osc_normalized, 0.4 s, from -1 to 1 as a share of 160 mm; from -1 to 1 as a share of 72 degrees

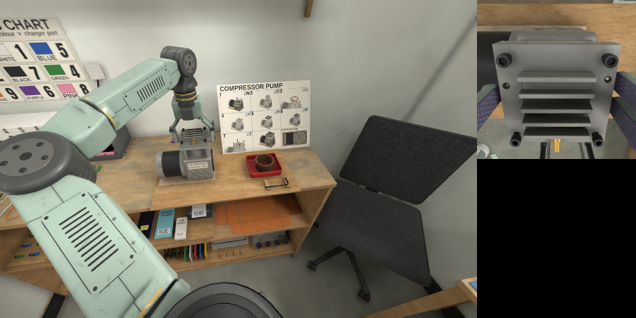R 779 33 175, 0 0 -100, -5 -100 0, 108. Base. Head -11 42. Camera 238 -16 553, 72 -15 -67, -20 -98 0

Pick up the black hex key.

[0.000, 0.000, 0.035, 0.000, 0.000, 0.000, -0.90, 0.000, 0.000, 0.000, 0.000, 0.000]
